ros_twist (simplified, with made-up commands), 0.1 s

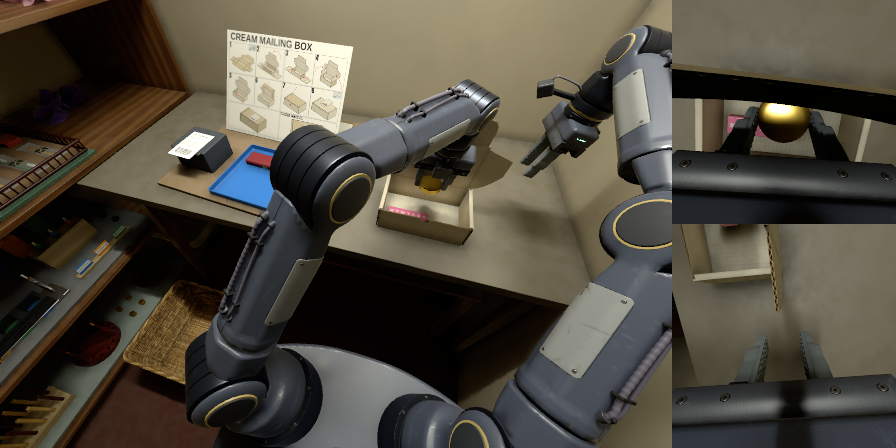R 605 -269 168, -1 19 -98, 100 -1 -1, 34. L 563 -75 106, 24 1 -97, 2 -100 -1, 54. Base. Head 16 52. Camera 46 19 545, 59 17 -79, 28 -96 0

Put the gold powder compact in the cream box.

right_twist: {linear: {x: 0.000, y: 0.000, z: 0.000}, angular: {x: 0.00, y: 0.00, z: 0.00}}
right_gripper: {position: 0.034}
left_twist: {linear: {x: 0.010, y: -0.099, z: -0.141}, angular: {x: -0.06, y: 0.00, z: -0.03}}
left_gripper: {position: 0.050}
cmd_vel: {linear: {x: 0.000, y: 0.000}, angular: {z: 0.00}}
head: {pan: 0.00, tilt: 0.00}
